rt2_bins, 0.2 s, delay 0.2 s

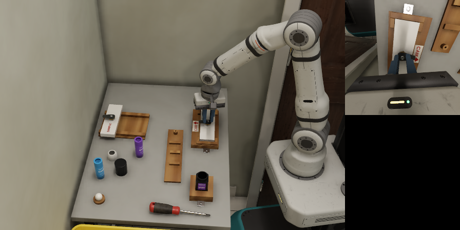R 377 -210 64, 0 0 -100, 100 0 0, 17. Camera 695 1016 1262, -11 -72 -68, -99 14 0

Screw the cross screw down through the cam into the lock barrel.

0 128 128 128 128 128 125 255
